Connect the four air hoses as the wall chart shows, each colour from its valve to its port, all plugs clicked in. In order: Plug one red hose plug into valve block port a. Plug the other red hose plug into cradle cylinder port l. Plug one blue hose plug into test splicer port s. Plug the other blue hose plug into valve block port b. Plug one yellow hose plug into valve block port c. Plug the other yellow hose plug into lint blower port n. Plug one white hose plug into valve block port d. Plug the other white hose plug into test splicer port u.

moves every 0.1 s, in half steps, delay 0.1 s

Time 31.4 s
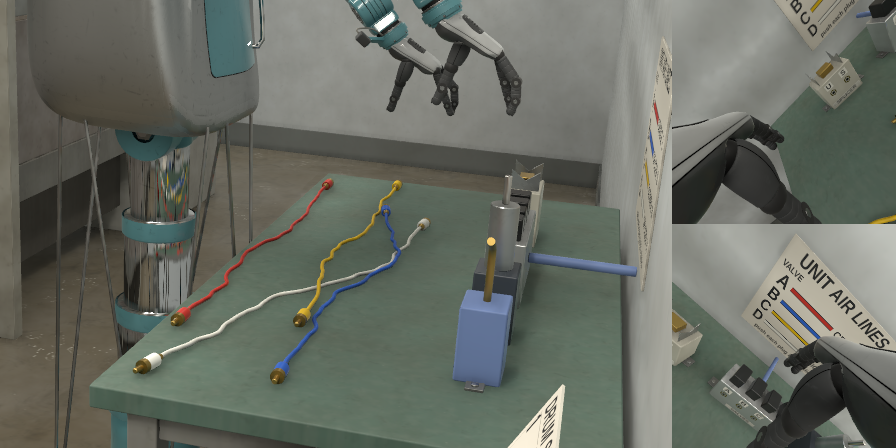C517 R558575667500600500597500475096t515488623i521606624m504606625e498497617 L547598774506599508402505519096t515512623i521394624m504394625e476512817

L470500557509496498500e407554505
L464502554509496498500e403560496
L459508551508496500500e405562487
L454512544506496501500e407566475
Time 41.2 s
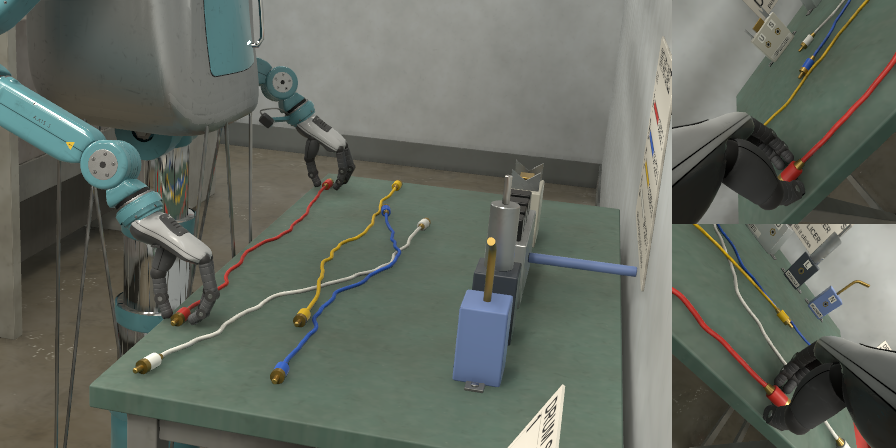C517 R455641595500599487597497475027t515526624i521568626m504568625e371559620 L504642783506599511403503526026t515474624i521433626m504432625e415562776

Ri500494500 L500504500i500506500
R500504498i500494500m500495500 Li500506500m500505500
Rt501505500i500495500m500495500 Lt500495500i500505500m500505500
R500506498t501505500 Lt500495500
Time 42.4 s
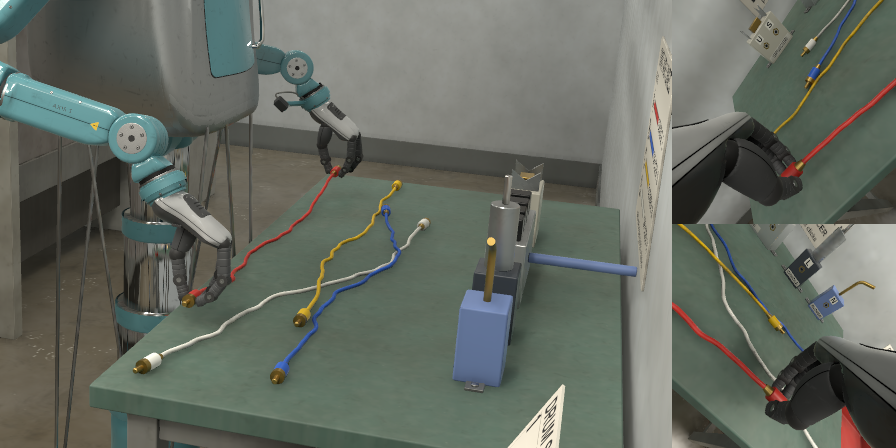C517 R461632592488598486597508476012t515531624i521558625m504559625e374561615 L509632780496598518404492526012t515468624i521442625m504441625e418565775

R565416483498494522500i500490496 L557418459513506517500t501486496
R559426483499482506500t501515495 L551426461505516505500t501485495i499510496
R552436486500472492500 L544436462497526493500t501487496i499509496
R552440486499468485500t501513496i499492497 L545440458493532486500t501490497i499507497m501503498
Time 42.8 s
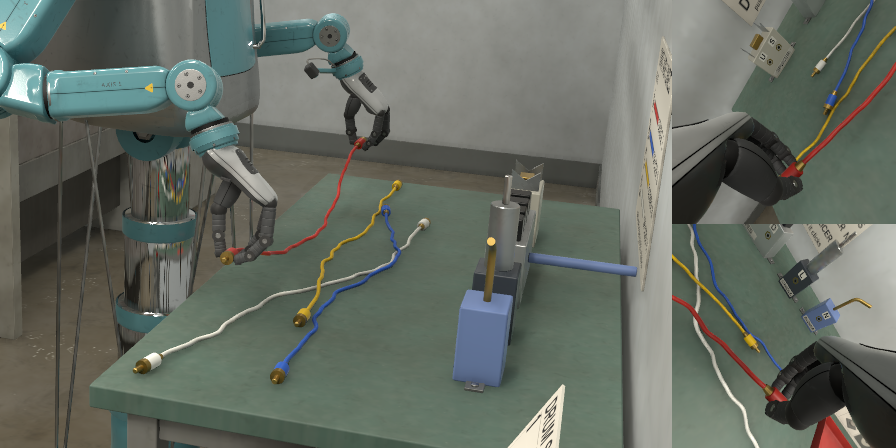C517 R474615588480597484597517484012t515531624i521558625m504559625e387567602 L520615772491596525407483533012t515469624i522442625m504441625e431570777

R560438486499466484500t501510497i499493498m500497499 L549440451491534486500t501491498i499506498m501503499
R564442487499466484500 L550442443491534486500t501490497i499507498
R563446492501466484500t501511497m500496499 L548446434493534486500t501487497i499508498m500504499e551504510
R555454501501466484500 L537454428492534488500t501488496
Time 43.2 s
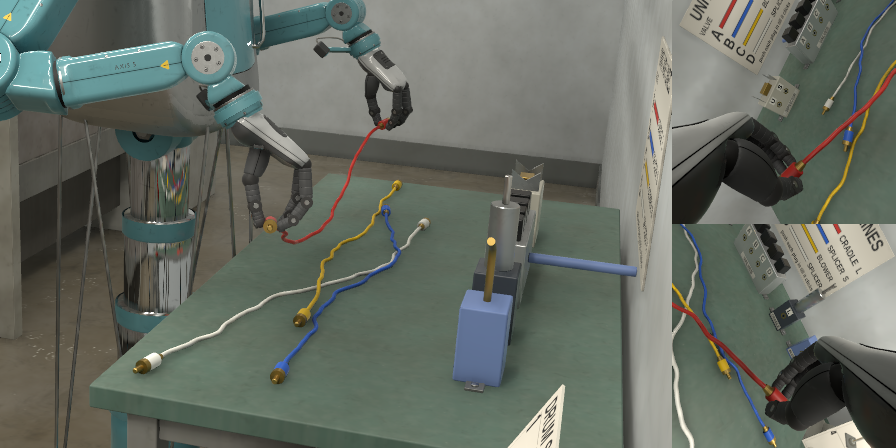C517 R487603586496598480599506509013t515531624i521558626m504559625e393564590 L531603760506598519417494555013t515469624i521441625m505441625e440570783

R547462508502466488500 L525462426494534491500
R538474512503464495500 L516472430495536495500t501490497i500508497
R531482517504464499500 L509482435496536501500i500507497
R525488519504464501500 L503488433497536504500t501489497i500508497
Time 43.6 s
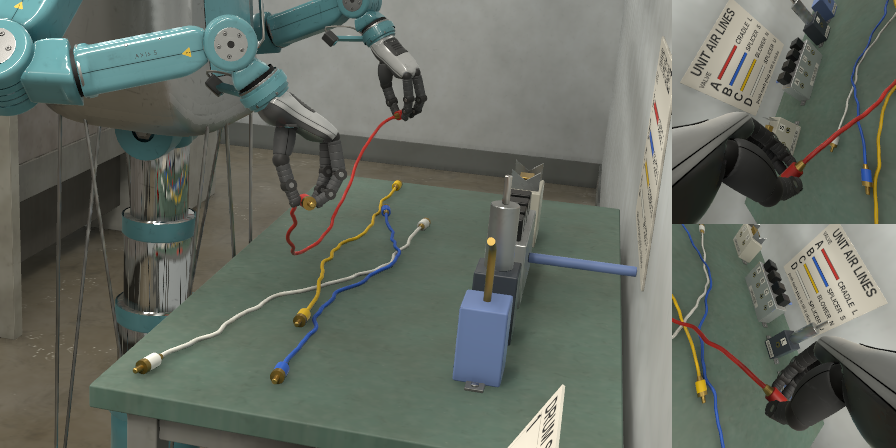C517 R497595588507598482594500534013t515531624i521558626m504559625e400559579 L536595745516598513434501575013t515469624i521442626m504441625e451570784

R521490525504462501500t500509498 L498492428497538504500t501490498m500503499e546504493
R519494528504462501500i500493498m501497499 L493494423497538504500t501487496i499509497m500504498
R520496531504464501500 L490494418497536504500t501488497i499508497
R520496533504464501500i500495498 L491496416497536504500t501487496i499509497
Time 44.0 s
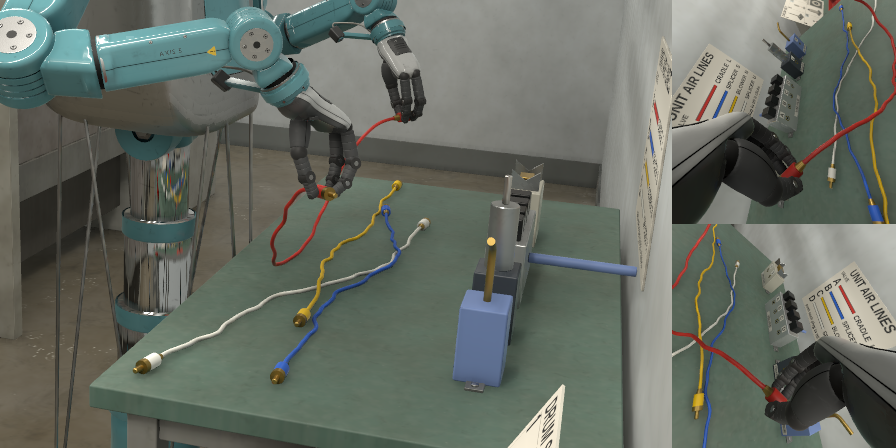C517 R502594593511598486581499558013t514530624i521558626m504558625e408555573 L536594729516598508456500590013t515469624i521442625m504441625e462570783

R520494533504462501500t500509498 L493496417495538503500t501489497i500507498m500503499
R520494533504462503500t500508498m500498499 L491496416497538504500t501487496i500508497e551508461
R522496533504464503500i499496499 L491494416498538502500t501486496i500510497m500504499e550508453
R522496531504464501500 L492496419498538502500t501485495i499511496m500505498
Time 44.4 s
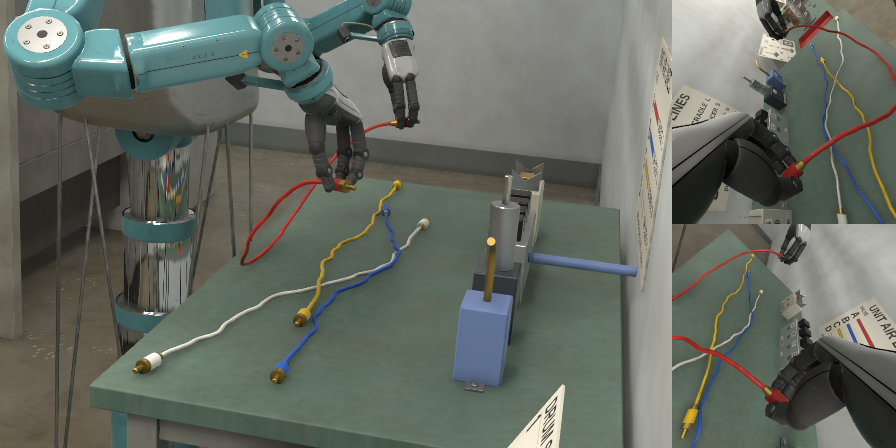C517 R506593600512599492562499578013t514530624i521558625m505559626e417554570 L534593711515599502483501598013t515469624i521442625m504441625e473572777

R521498529504462501500i500495499 L495498423497536504500t501487497i499509497
R521502525502462502500t501509498i500494498m500497499 L500500433497536504500t501489497i499507497m500504498
R525506519502464502500t501510497 L504504440497536504500i499508497
R532512515504470501500i499493497m500496498 L514512440497532504500t502487496
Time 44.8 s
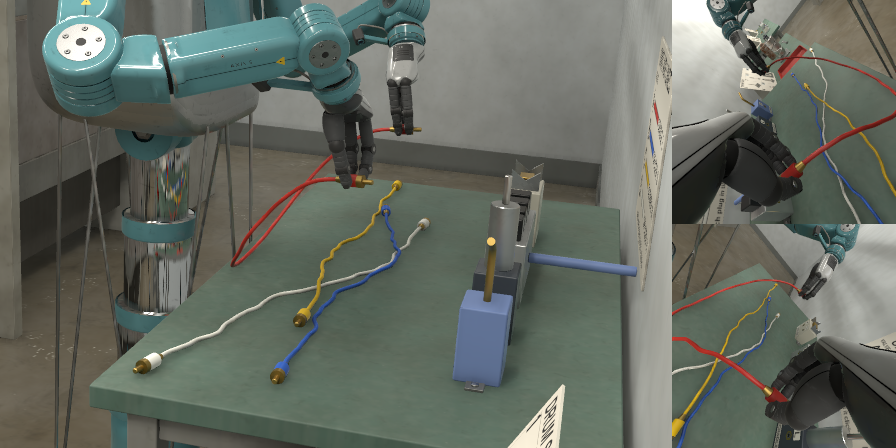C517 R511593606513599497539498592013t514530624i521558626m504559625e428556571 L533593695513599497510502600013t514469624i521442625m504441625e484572767

R542520513504476501500 L527522440498524502500
R562536507502486500500t501511497 L545538442498514502500i500509497
R576552499t501514496i500492497m500496498 L562550447t502486496
R580558490t502516495i500491497m500495498 L572558460
